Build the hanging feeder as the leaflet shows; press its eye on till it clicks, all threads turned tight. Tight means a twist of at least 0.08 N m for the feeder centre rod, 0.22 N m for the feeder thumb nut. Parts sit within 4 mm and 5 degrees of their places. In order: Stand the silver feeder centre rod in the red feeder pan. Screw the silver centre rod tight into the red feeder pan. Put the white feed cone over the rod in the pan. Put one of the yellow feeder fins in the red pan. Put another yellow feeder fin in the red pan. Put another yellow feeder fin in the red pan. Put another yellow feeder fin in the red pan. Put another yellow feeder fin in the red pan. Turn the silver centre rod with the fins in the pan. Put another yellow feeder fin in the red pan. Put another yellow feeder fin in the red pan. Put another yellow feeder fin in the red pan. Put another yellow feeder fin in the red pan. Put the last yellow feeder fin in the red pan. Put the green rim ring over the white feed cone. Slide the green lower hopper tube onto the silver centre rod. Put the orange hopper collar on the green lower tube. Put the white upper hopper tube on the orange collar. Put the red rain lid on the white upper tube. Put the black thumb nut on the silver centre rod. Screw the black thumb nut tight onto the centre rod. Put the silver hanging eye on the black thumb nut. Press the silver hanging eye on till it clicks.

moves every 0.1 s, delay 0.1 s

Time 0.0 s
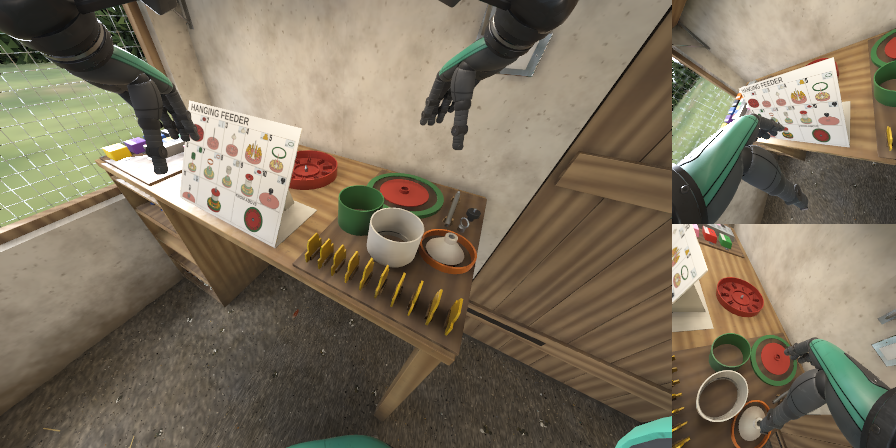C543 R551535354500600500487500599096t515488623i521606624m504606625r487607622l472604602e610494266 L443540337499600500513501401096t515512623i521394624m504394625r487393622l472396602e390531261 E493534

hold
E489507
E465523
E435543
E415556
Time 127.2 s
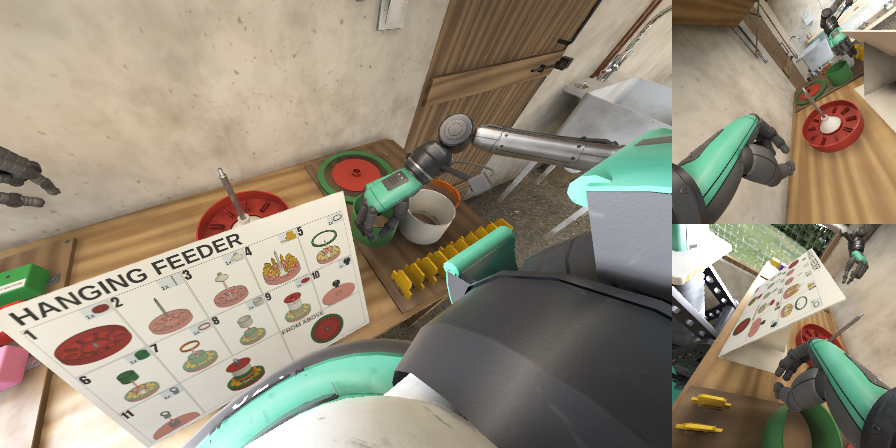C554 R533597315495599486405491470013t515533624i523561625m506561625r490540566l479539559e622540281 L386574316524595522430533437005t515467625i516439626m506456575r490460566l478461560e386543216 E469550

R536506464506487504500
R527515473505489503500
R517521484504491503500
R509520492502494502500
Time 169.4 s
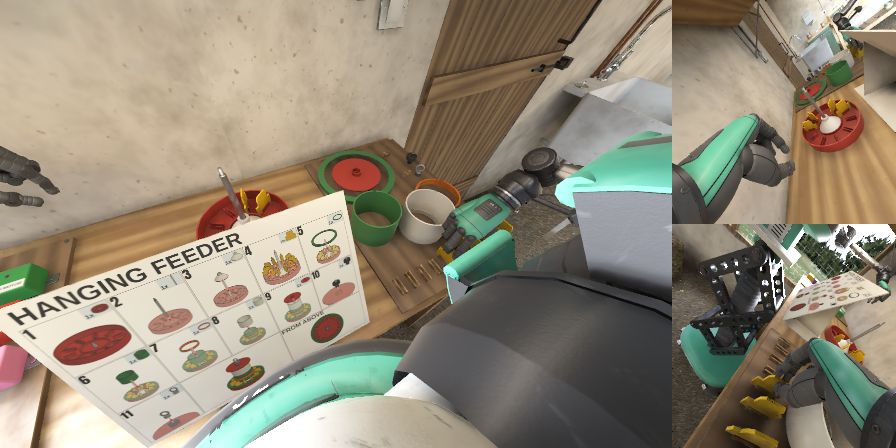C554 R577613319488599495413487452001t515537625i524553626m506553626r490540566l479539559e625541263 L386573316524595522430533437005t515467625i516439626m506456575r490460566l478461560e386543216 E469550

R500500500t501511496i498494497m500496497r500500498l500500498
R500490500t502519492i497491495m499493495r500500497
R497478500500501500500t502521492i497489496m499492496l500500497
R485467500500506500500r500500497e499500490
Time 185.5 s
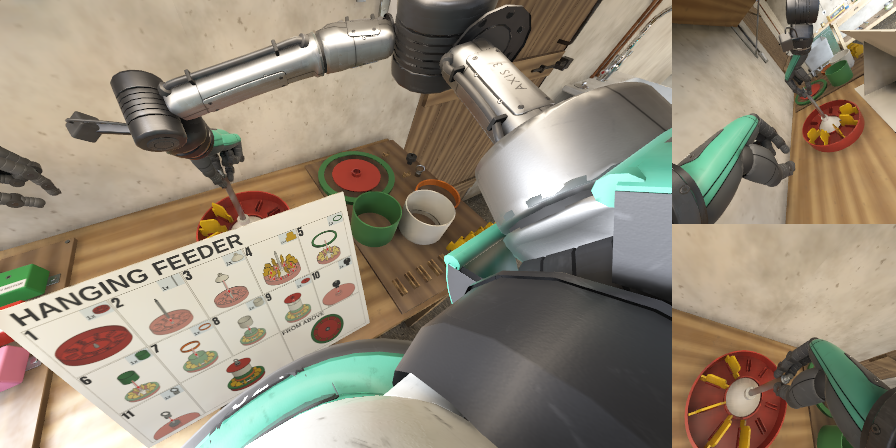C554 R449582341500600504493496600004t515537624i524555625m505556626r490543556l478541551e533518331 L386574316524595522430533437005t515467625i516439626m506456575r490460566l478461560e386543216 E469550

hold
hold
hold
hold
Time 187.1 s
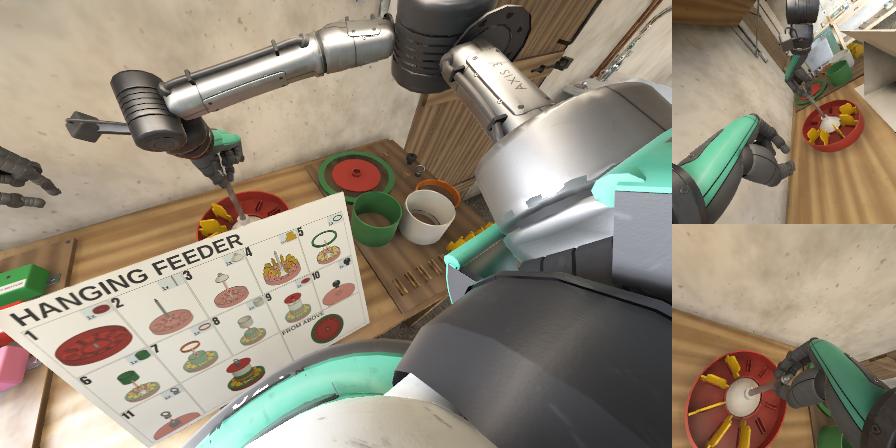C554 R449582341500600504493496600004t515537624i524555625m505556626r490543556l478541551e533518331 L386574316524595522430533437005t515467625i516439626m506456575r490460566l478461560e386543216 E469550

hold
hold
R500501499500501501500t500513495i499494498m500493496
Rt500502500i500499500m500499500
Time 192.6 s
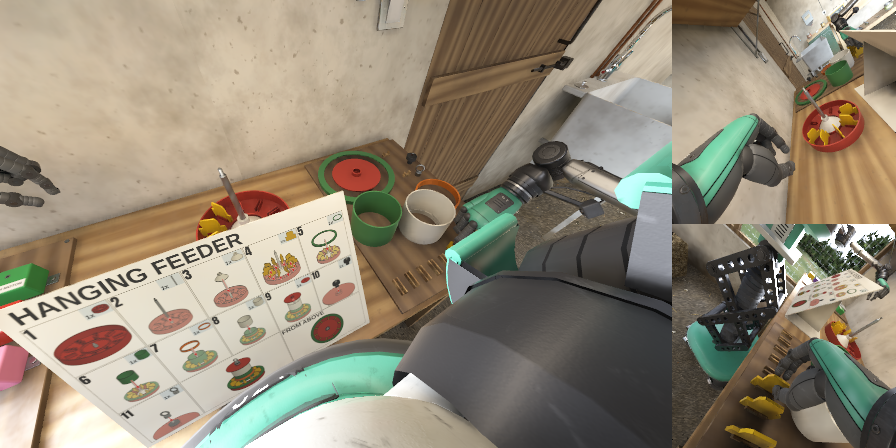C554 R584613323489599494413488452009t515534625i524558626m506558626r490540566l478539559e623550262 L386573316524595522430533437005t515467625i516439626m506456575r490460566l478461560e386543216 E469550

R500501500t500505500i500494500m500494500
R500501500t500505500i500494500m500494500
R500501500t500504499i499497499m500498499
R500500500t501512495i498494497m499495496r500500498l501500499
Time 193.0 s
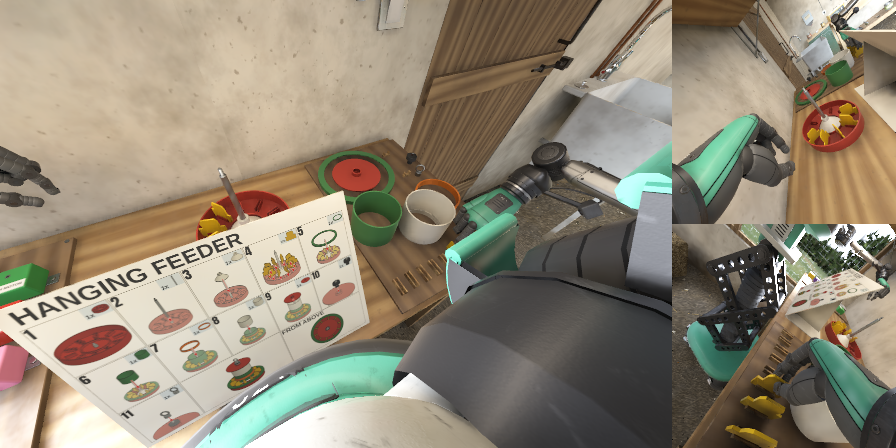C554 R584613323489599494413488452001t515537625i525554627m507553627r490540566l478539559e623550263 L386573316524595522430533437005t515467625i516439626m506456575r490460566l478461560e386543216 E469550

R500490500t502520491i497491495m499492494r500500497l501500497
R499477499t503523490i498492495m499491495
R492465495t503524491i498490495m499490496r500500497l501500497
R483457492t503522491i497488495r500500497
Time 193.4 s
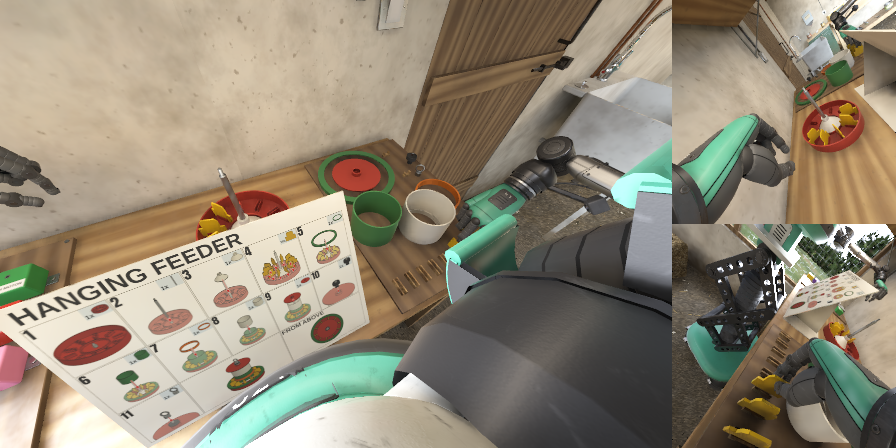C554 R584607323490599495413488452000t515539624i524553625m506553625r490540563l479539556e624548260 L386573315524595522430533437005t515467625i516439626m506456575r490460566l478461560e386543216 E469550

R471459492m500489495l500500498e500499497
R460466494r500500497l500500498e500501504
R453475500500500501500e500500516
R450483507r500501497l500501498
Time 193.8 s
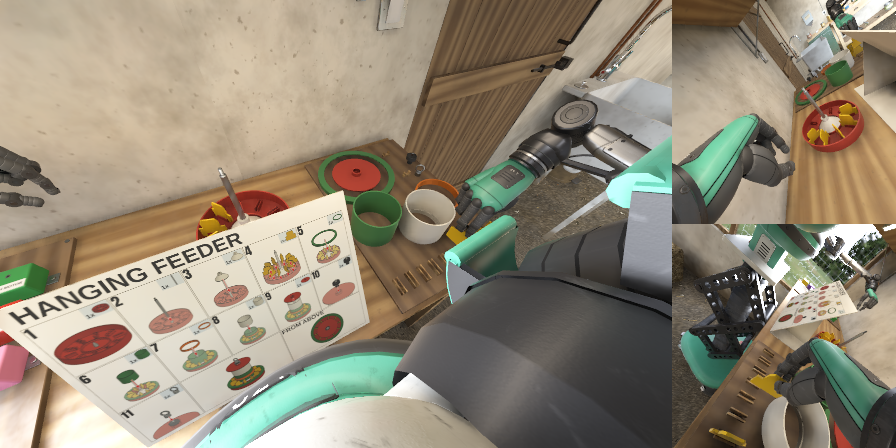C554 R570590320490599495413489451000t515540624i524553626m507553626r491540559l479539554e624548263 L386573316524595522430533437005t515467625i516439626m506456575r490460566l478461560e386543216 E469550

R449490513
R448494518
R449498522r499501499l500501499
R450500524
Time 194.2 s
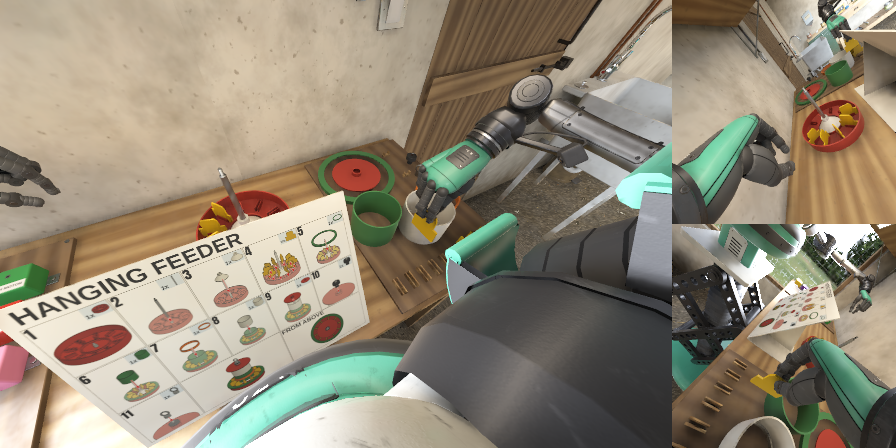C554 R548586326490599494413489451000t515540624i524553626m508553626r491541557l479540552e622543281 L386573316524595522430533437005t515467625i516439626m506456575r490460566l478461560e386543216 E469550

R451501524
R451502524r500501499l500501499
R450503525
R450504525
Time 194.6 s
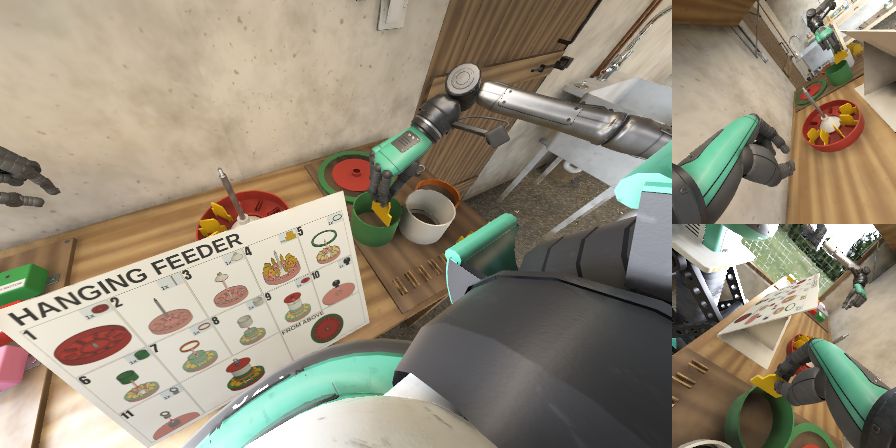C554 R527586336490599494413489451000t515540624i523553626m508553626r490542556l478542551e612535304 L386573316524595522430533437005t515467625i516439626m506456575r490460566l478461560e386543216 E469550

R450505523
R450506522e462484540
R449506521e458484536
R449505520e455488532
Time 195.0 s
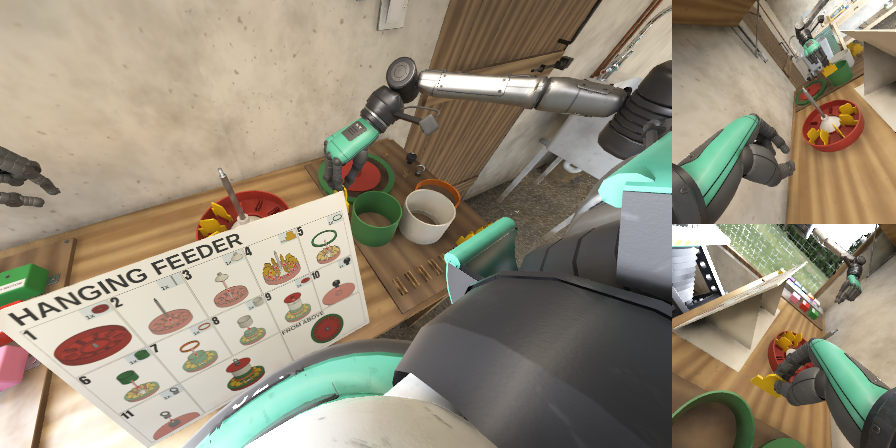C554 R505588345491599494413489452000t515540624i523553626m508553626r490542556l478542551e595529321 L386574316524595522430533437005t515467625i516439626m506456575r490460566l478461560e386543216 E469550

R449506518e454493527
R448506517e452498524
R447506515e450499520
R447508513e449502516
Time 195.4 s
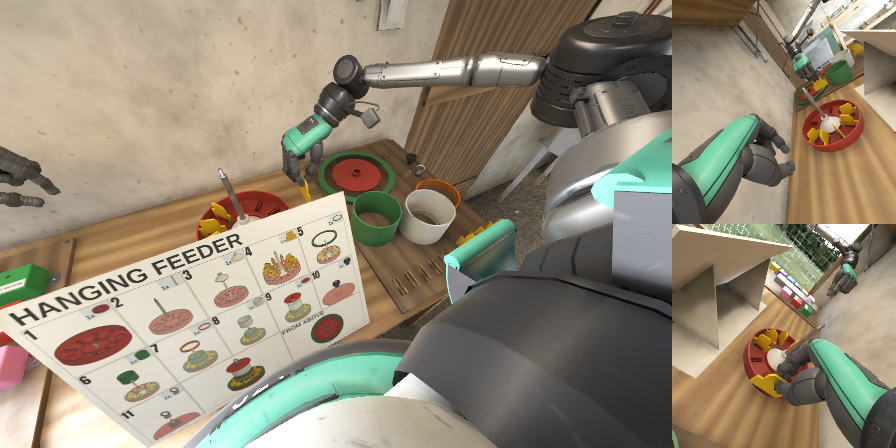C554 R482590352491599494413489452000t515540624i523553626m508553626r490542556l478542551e574527332 L386573315524595522430533437005t515467625i516439626m506456575r490460566l478461560e386543216 E469550

R446507512e448505512
R447510511e448512508
R447512510e447517504
R449513508
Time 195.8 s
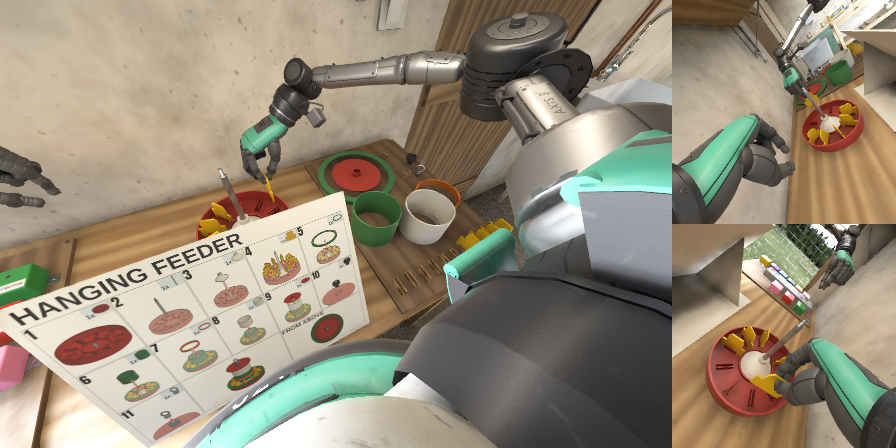C554 R459593357491599494413489452000t515540624i523553626m508553626r490542556l478542551e550531336 L386574316524595522430533437005t515467625i516439626m506456575r490460566l478461560e386543216 E469550

R455517506
R464518505i498489496m498489494r500501500e460522492
R478518503
R490515502
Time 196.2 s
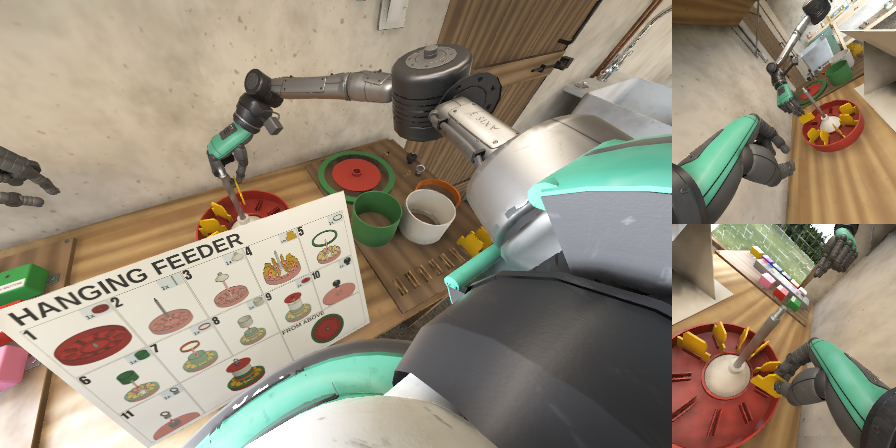C554 R441600359491599494413489452000t516539624i524553626m508553626r490543556l478542551e533540333 L386574316524595522430533437005t515467625i516439626m506456575r490460566l478461560e386543216 E469550

R497509502
R500503501
hold
hold
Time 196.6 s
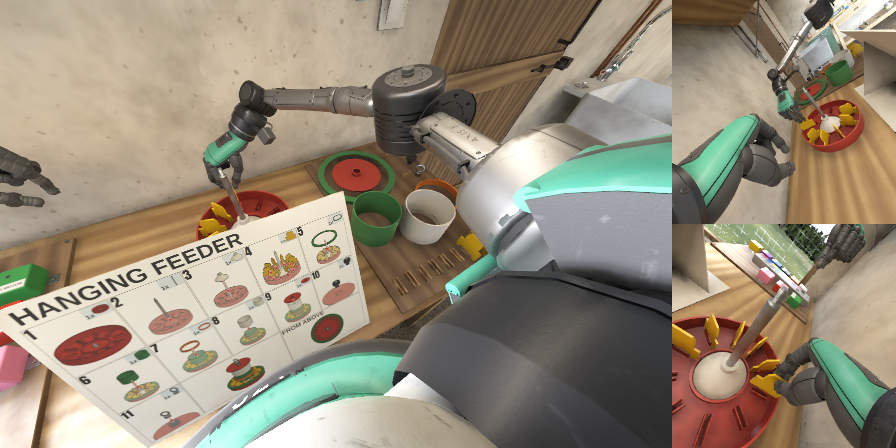C554 R439603360490599495413489452000t516539624i525553626m508553626r490543556l478542551e531541332 L386573316524595522430533437005t515467625i516439626m506456575r490460566l478461560e386543216 E469550

hold
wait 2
R499505500502500501500t502521491m497488493
R497510500503500502500
R497514500502500501500
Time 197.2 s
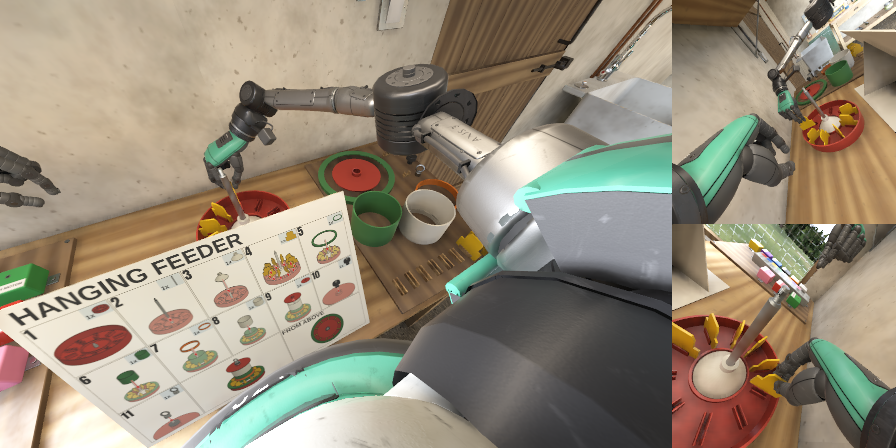C554 R439605360489599497413489452000t516539624i525553626m508553625r490543556l478542551e531542332 L386574316524595522430533437005t515467625i516439626m506456575r490460566l478461560e386543216 E469550

R498515501
R500515500
R501513499
R501508499
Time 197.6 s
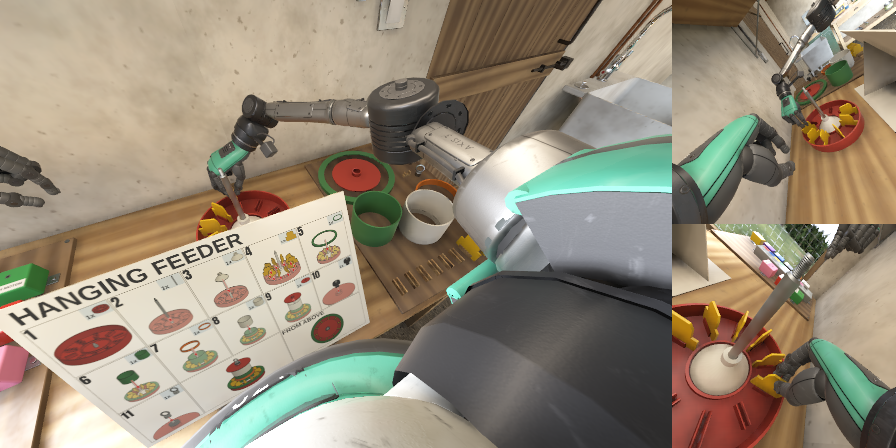C554 R438611360489599498413489451000t516539624i525553626m508552625r490543556l478542551e530546331 L386574316524595522430533437005t515467625i516439626m506456575r490460566l478461560e386543216 E469550

hold
hold
R500499500t502516494i497492497m498492496
Rt501506498i499497499m499497499
R500498500t500499500i500501500m500501500
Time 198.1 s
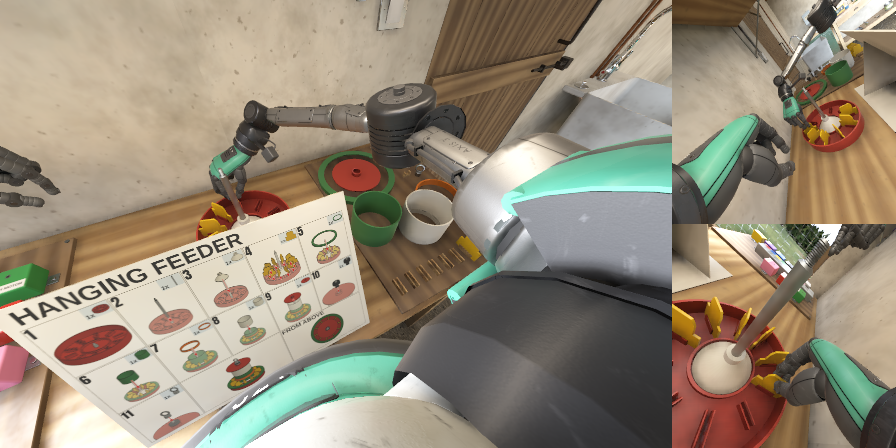C554 R438613360489599498413489451000t516539624i524553626m507553625r490543556l478542551e530546331 L386574316524595522430533437005t515467625i516439626m506456575r490460566l478461560e386543216 E469550

Rt500499500
R500497500t500499500i500502500m501502500
R500496500t500498500i500502500m500502500
R501487500t500495499i500507499m500507499r500499501l500499501
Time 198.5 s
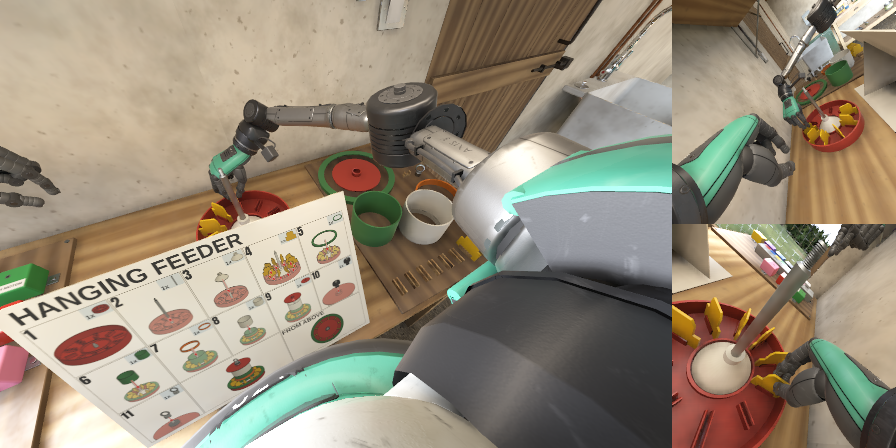C554 R438612360489599498413489451003t516537625i525555626m508555626r490543556l478542551e530546331 L386574316524595522430533437005t515467625i516439626m506456575r490460566l478461560e386543216 E469550

R505478499t500493499i500508499m499508499r500500503e510484506
R522481496t499496500i499506500m499506500r500499504l501498505
R540489493r500498507l501499504
R550494491i499500500l501499506
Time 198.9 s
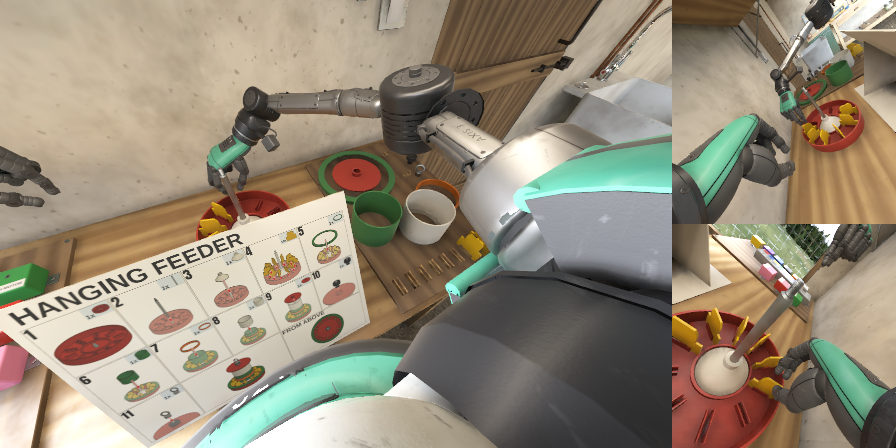C554 R445605359489599498413490451017t515531624i524563626m507562625r490542560l478540554e543539335 L386574316524594522430533437005t515467625i516439626m506456575r490460566l478461560e387543216 E469550

R552495490499500500500r500499504e555490502
R552496489l500499503e553490497
R551497489r500500502e551493493
R551497489l500500501e550495489
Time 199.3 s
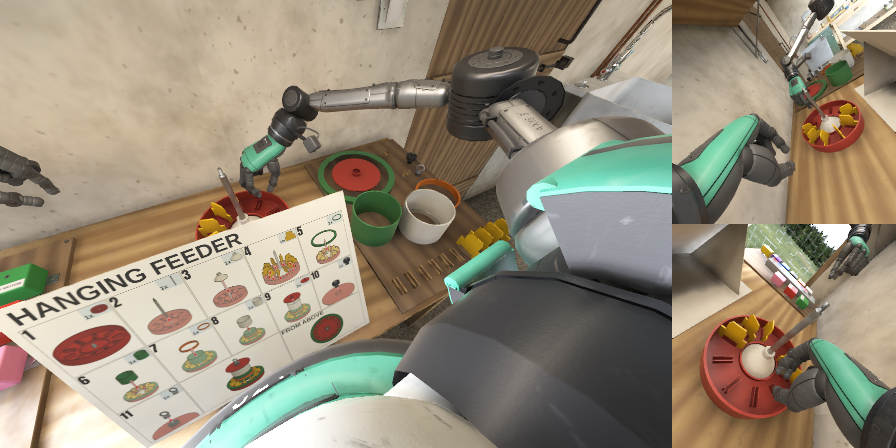C554 R467603355488599498413489452016t515531624i523562625m507563625r490540565l479539559e566536334 L386573316524595522430533437005t515467625i516439626m506456575r490460566l478461560e386543216 E469550

R552496489e547496486
R552494489e546496482
R552493488
R552491487499500499500
